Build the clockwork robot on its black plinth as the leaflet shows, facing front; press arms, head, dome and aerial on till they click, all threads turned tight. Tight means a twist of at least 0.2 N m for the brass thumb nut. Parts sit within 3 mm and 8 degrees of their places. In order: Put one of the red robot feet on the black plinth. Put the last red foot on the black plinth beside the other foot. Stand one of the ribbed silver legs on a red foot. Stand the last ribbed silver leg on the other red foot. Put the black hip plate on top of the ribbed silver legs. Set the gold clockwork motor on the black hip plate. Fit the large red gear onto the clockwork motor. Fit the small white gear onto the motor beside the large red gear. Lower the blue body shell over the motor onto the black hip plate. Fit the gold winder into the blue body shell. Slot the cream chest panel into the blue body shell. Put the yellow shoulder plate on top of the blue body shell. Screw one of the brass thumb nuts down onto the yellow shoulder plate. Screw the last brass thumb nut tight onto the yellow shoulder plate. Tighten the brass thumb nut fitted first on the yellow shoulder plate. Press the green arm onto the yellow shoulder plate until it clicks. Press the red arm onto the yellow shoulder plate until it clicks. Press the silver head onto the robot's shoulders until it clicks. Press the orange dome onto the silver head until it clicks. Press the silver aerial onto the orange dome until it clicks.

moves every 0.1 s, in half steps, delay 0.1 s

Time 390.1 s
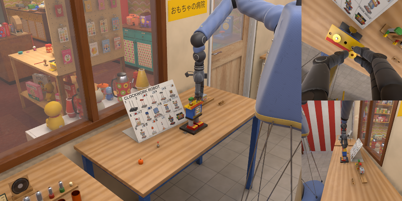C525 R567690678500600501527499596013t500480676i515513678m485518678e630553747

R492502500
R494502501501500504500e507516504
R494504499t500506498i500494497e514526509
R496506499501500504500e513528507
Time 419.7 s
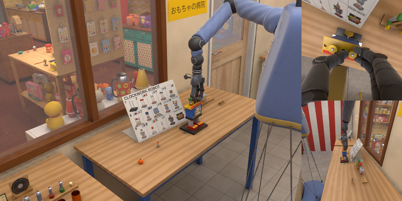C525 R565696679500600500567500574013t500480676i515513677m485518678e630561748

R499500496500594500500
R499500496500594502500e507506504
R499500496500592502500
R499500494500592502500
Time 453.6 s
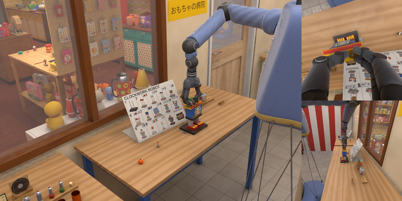C525 R556696669500600500410500456011t500480675i515512677m485517676e619572744

R498500498500508502500i500483491m500479490
R500500500500508500500
R498500500500512500500
R498500498500518500500
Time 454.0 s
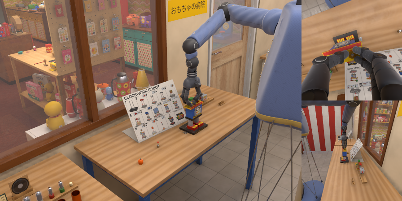C525 R556696669500600500408500462011t500480675i515511676m485517676e619573745

R498500500500520500500
R498500500500520500500i500485493
R500500500500518500500
R500500502500518500500i500487494m500477489
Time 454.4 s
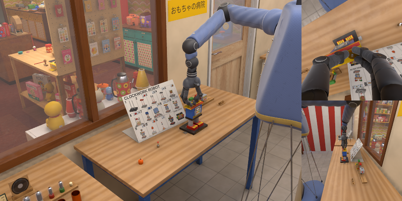C525 R556696668500600500403500475010t500481675i515509676m485518676e619573745

R500500502500520500500
R500500502500520500500
R500500502500518502500
R500500502502518502500i500490495m500475489
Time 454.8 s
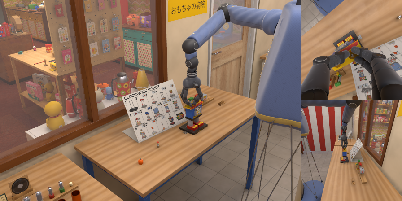C525 R556696668500600500401500488009t500482675i515507675m485519676e620574745

R500500502502514500500
R498500502500510500500
R500500502500508500500
R500500502500508500500
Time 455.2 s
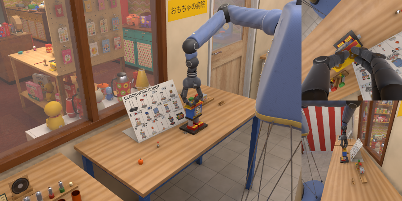C525 R556696668500600500400500495008t500482675i515507675m485519676e620575745

R500500502500508500500
R500500502500506500500i500492496m500474488
R500500502502506500500
R500500502502508500500e502494500
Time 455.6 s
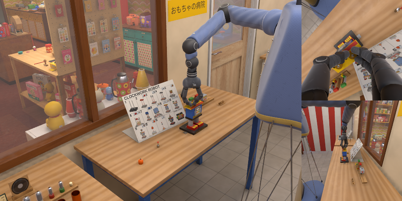C525 R556696668500600500400500500008t500482675i515507675m485519676e619575745

R500500502500508500500e502492500
R499500504500508500500
R497500503500508500500i500494497m500473487
R498500502500508502500i500501502
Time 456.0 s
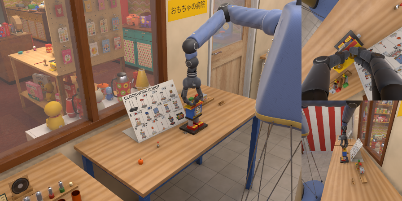C525 R556696668501600500400501505005t500483675i515502672m485518676e619574745

R498500502502508502500
R498500502502508500500
R498502502502506500500i500503502m500473487
R498502502502508500500
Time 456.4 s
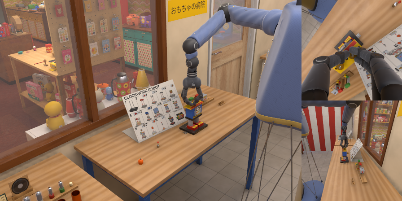C525 R556696668500600500400500509005t500482675i515501673m485518676e620574745

R498502502500508500500
R498502502500506500500i500505503
R498502502502506500500
Rm500472486
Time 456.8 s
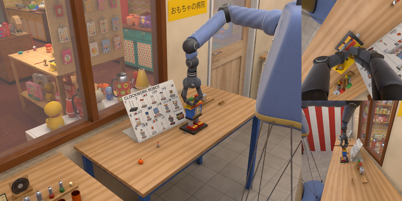C525 R556696668500600499401500513005t500482675i515501673m485519676e620575745

hold
Ri500506504
R500500498500500500500
hold
hold
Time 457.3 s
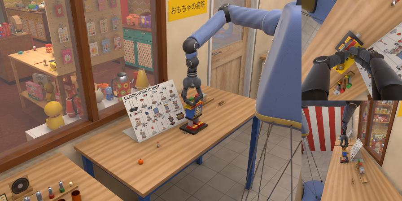C525 R556696668500600499401500512005t500483675i515501673m485519676e620575745

Ri500507503m500471485
R501500496500500500500
hold
hold
hold
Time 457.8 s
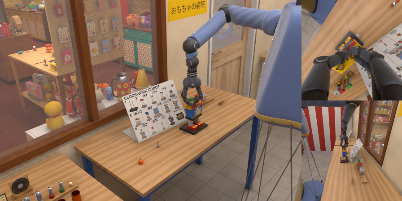C525 R556696668500600498401500511005t500483675i515502673m485519676e621575745

R498500498502500500500t500523488i500507504m500472487
R498502500504490501500t500511495i500503502m500485494e489478495
R498502502504480501500t500499500i500501500m500500501e483460492
R498502502502486500500t500499500i500502500m500502500
Rt500498500i500504501m500503500
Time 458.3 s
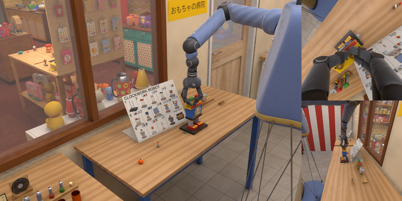C525 R556696668500600500400500502007t500481675i515502673m485519677e618570744

R500498502t500498500i500506501m500504500
R500496502t500492500i500519503m500509500
Rt500490500i500527505m500510501
Rt500494501i500531506m500505501
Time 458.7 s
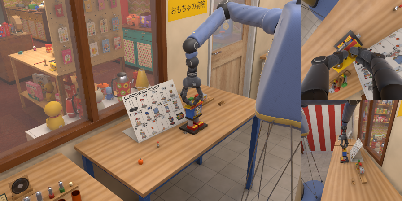C525 R556696668500600500400500502015t500477676i515504672m485525677e618569744

Ri500530506m500499501
Ri500507502
R501494496t500498500i500498500m500500501
R501474496i500494500m500501500
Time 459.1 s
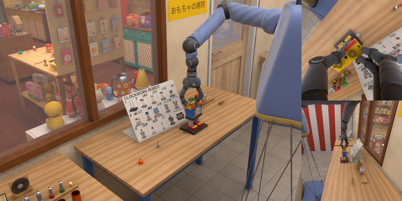C525 R555695669500600500400500502038t500471677i515535678m485528678e619569744

R502454500500496500500i500496500
R505448515500482498500e523462507
R507452534500466498500e537460510
R508472557500448500500e556476516
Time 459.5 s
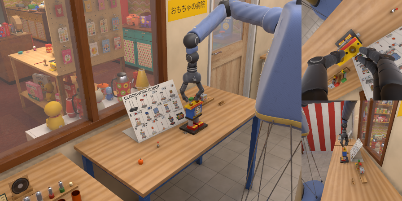C525 R556686671500600500400500492038t500469676i515530678m485529678e624562746

R510496576502434498500e563490522
R510510578502430498500e552484515
R507518569500428498500e543488511
R506520565500428500500e545496512
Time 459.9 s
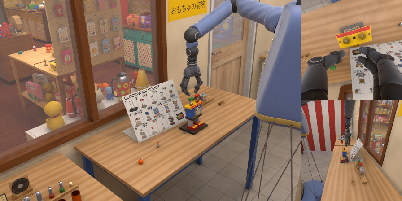C525 R558685688500600500416500445038t500469676i515530678m485529678e636559749

R509522561502426500500
R511524562502426500500
R507524561502426500500
R508526559502424500500e527502506
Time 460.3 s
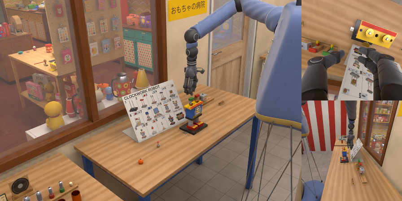C525 R560690702500600499459499409038t500469676i515530678m485529678e645560752

R507526561502424500500e527498506
R509524563502426500500e527502506
R510526566502426500500e527506506
R511530570502426500500e520504502
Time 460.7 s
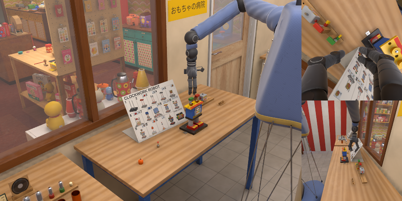C525 R561696717500600499516499401038t500469676i515530678m485529678e650561753

R509530570502430500500e525516506
R508528567502440500500e531536509
R508526557502454500500e529538506
R508520541500470500500
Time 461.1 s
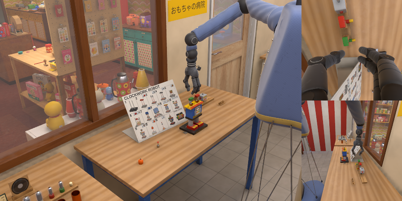C525 R563702733500600500561499421038t500469676i515530678m485529678e655566754

R505510524500484500500
R500500510
R502502500502498500500
hold
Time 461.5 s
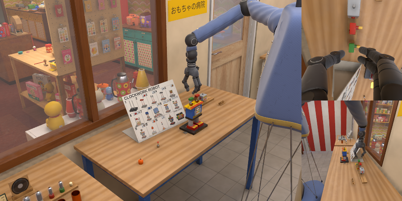C525 R564705738500600499570499428038t500469676i515530678m485529678e657567754

hold
R501500496
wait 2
R500518498e503520503
R498538500e500542502
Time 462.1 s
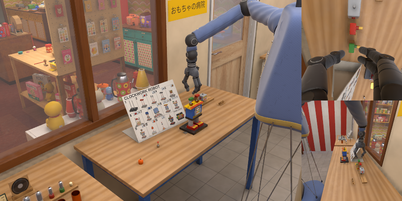C525 R564705738500600500570500429038t500469676i515530678m485529678e657567754

R500550500
R500550498
R500536498
R501526496
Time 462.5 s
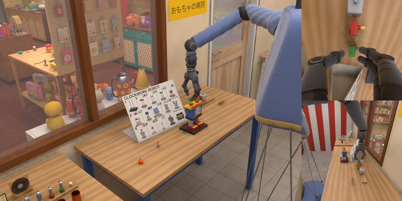C525 R564716738501600500570499429038t500469676i515530678m485529678e654576754

R500512498
R502504498
hold
hold
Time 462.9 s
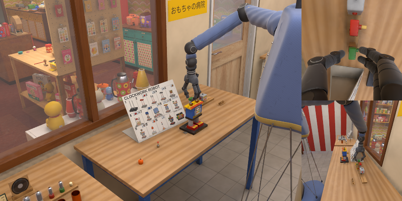C525 R564718738500600500570500429038t500469676i515530678m485529678e654577754

Rt500504500i500496500m500496500
Ri500495500
Rt500504500i500495500m500496500
Rt500504500i500495500m500496500
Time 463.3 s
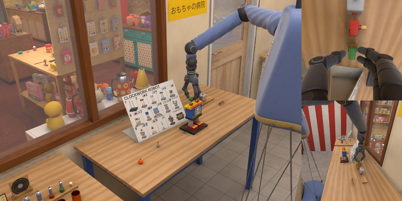C525 R564718738500600500570500429030t500473676i515525678m485526678e654577754

Rt500504500i500495500m500496500
Rt500504500i500495500m500496500
Rt500504500i500495500m500496500
Rt500504500i500499500m500496500
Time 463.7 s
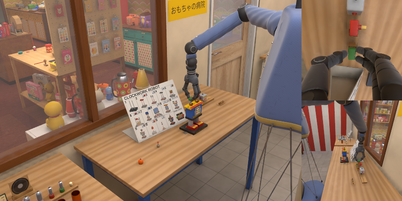C525 R564718738500600500570500429021t500478676i515520678m485521678e654577754

Rt500504500m500499500
Rt500504498i500495498m500497499
Rt500514494i500486495m500488496
Rt500523489i500478491m500480492
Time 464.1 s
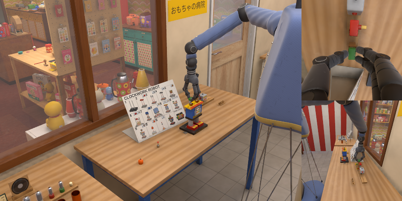C525 R564718738500600500570500429017t500480676i515520678m485520678e654577754

Rt500525488i500477491m500479491
hold
hold
R500476498m500480492
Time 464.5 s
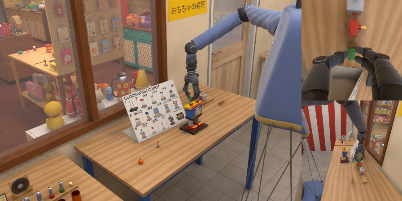C525 R564718738500600500570500429016t500481675i515519678m485519677e654577754

R499448496
R493422484
R485408466e500460498
R474414439e480460496
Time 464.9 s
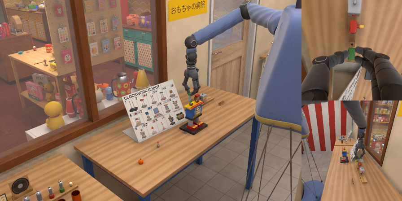C525 R562702735499600500570500429016t500481675i515518678m485519677e657570754

R462430412e455468492
R453452396e429476487
R450472389e414484481
R445482386498500498500e407488478
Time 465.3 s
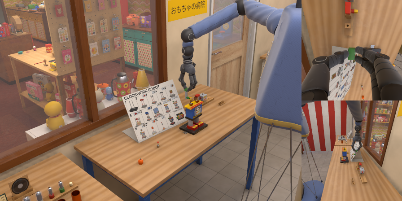C525 R554692717500600500570500429016t500481675i515518678m485519677e648565753

R440486389e402492472
R433488395e399494468
R424490406498500500500e396494461
R418490427e403496458
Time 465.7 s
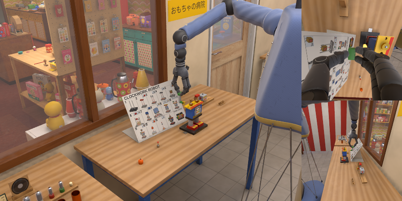C525 R537688692501600500570499428016t500481675i515518678m485519677e620562744

R419492448498500500500e418498462
R435494459
R457496462
R500500453
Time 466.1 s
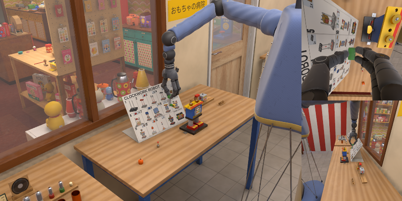C525 R522687682502600499570498428016t500481675i515518678m485519677e604562736

R539504441
R571508436e514508509
R583510438e523504515
R579510446e520506512
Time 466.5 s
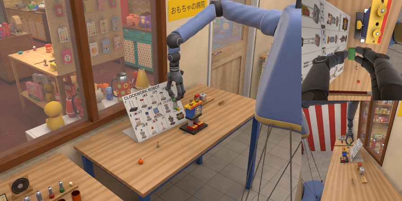C525 R535688669501600499570499428016t500481675i515518678m485519677e606563737

R567508457e513508507
R548506469e512506509
R533504479e509504506
R517502487
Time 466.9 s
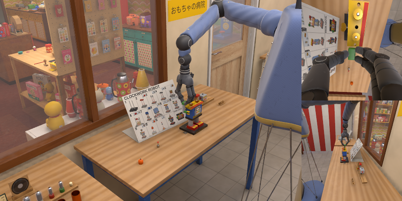C525 R545689662501600499570499428016t500481675i515518678m485519677e608564739

R508502493
hold
R500500498498500500500
hold
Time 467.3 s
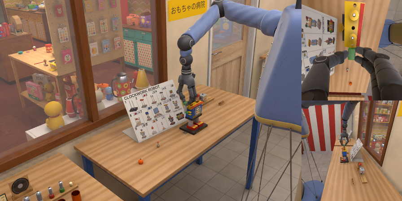C525 R547689661501600498570498428015t500481675i515518678m485519677e609565739

hold
hold
R506504499504500501500
R509506504505502503500
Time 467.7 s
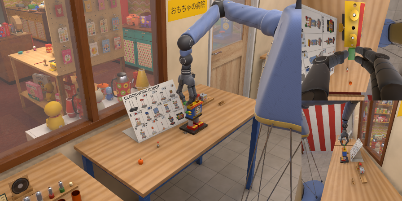C525 R547689661501600498570498428015t500481675i515518678m485519677e609565739

R509508504
R508508502503502503500
R502510498
R501510496
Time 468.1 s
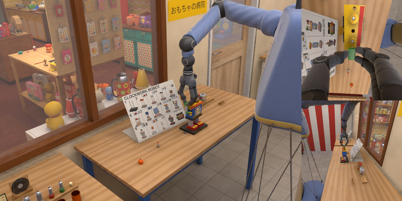C525 R548692663499600501569502427015t500481675i515518678m485519677e609566739

R499512496
R499512496
R501508496
hold
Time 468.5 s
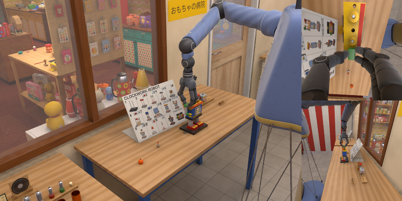C525 R548694662499600501569502427015t500481675i515518678m485519677e608567739

hold
hold
R500504498500500502500
R500510498
R502512498498500502500
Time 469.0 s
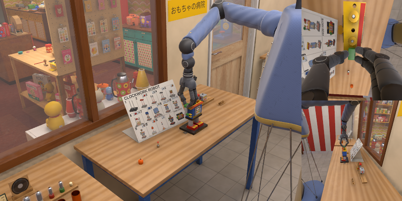C525 R548694662498600501569502427016t500481675i515519678m485519677e609568740

R500512498
R502510498500500502500
R502514498500500502500
hold
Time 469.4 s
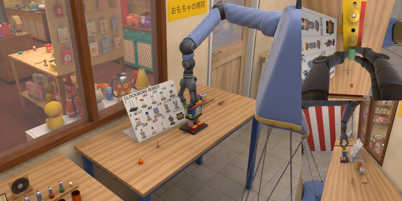C525 R548696662497600500569502428015t500481675i515518678m485519677e610570740

hold
R502504498t500519492i500484494m500485494
R502498498t500507498i500494499m500495499
R502498498t500499500i500501500m500501500
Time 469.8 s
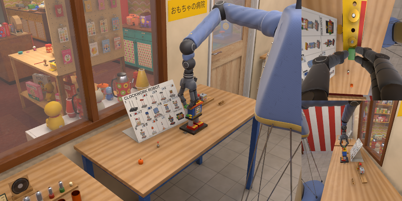C525 R548696662498600500569501427016t500480676i515519678m485519678e611569740

R502498498t500498500i500502500m500502500
Rt500497499i500503499m500503499
Rt500497500i500504500m500504500
Rt500495500i500505500m500504500
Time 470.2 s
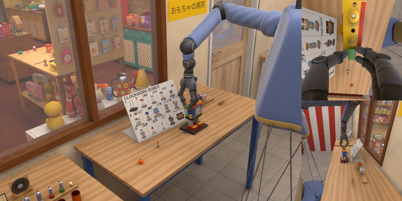C525 R549695663497600500569502427023t500476675i515522678m485523677e611569741

R500496498t500495501i500506501m500505501
R500476498t500494501i500506501m500505501e507480504
R502456500i500504500e513466505
R509450514e528466510
